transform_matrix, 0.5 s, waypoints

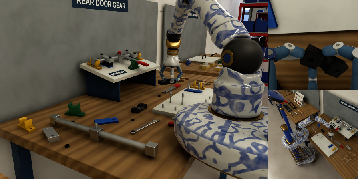R 438 -398 83, 1 0 -100, 55 83 0, 37, tips 0 -25 131, 25 13 133, -24 13 132. Base. Camera -27 742 376, 50 -82 -26, -85 -52 0
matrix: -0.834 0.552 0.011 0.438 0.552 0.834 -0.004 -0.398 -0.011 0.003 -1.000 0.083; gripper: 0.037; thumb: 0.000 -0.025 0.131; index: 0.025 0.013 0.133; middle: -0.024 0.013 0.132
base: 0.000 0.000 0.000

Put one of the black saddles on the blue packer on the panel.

matrix: -0.382 0.924 0.007 0.389 0.924 0.382 -0.005 -0.481 -0.007 0.005 -1.000 0.092; gripper: 0.022; thumb: 0.000 -0.022 0.130; index: 0.013 0.010 0.127; middle: -0.012 0.009 0.126
